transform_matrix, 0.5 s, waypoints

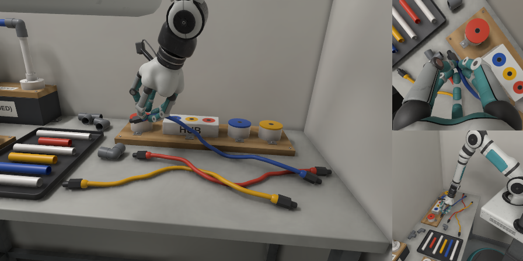R 520 193 110, 9 48 -87, 39 -83 -41, 17, tips 0 -16 147, 15 -5 146, 11 13 147, -11 13 147, -15 -5 146. Base. Camera 42 -190 321, 82 42 -39, 47 -88 4
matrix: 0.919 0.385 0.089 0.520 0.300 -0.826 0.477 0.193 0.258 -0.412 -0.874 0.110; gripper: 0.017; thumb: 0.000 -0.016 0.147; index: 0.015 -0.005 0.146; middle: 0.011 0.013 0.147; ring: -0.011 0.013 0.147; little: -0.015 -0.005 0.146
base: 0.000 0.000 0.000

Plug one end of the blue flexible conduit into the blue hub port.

matrix: 0.817 0.523 0.243 0.545 0.477 -0.850 0.223 0.195 0.323 -0.066 -0.944 0.119; gripper: 0.002; index: 0.016 -0.005 0.147; middle: -0.001 0.010 0.143; ring: 0.003 0.012 0.142; little: -0.016 -0.005 0.147
